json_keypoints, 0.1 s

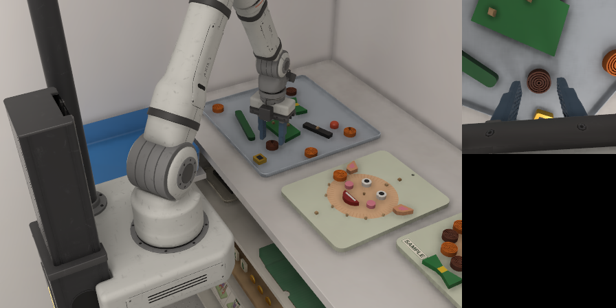R 455 251 877, 0 0 -100, 54 -84 0, 46. Base. Camera -240 -937 1808, 35 73 -58, 89 -45 -3
{"arm": {"points": [454.5, 251.5, 997.1, 437.2, 279.1, 877.0, 472.8, 223.6, 877.3]}, "base": [0.0, 0.0, 0.000]}

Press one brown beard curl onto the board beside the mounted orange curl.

{"arm": {"points": [454.6, 251.5, 982.9, 437.3, 279.1, 862.8, 472.9, 223.7, 863.0]}}
